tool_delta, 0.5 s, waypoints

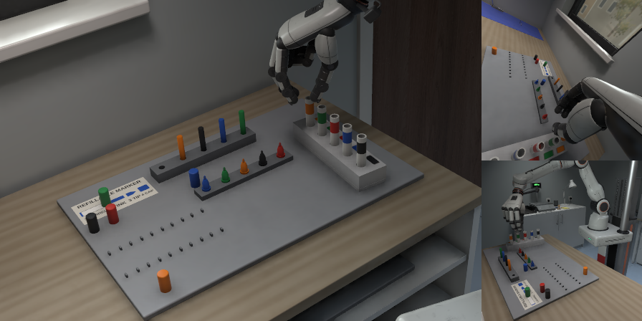R 64 691 1230, -6 100 -2, -99 -5 16, 21, tips 21 45 177, 34 88 179, 9 88 178, -14 58 94, -31 55 84. Base. Camera 858, -5 56 82, 100 9 0

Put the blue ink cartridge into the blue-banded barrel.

R477669549499496515501t500500500i500500500m500500500r500500500l500500500 B500500500
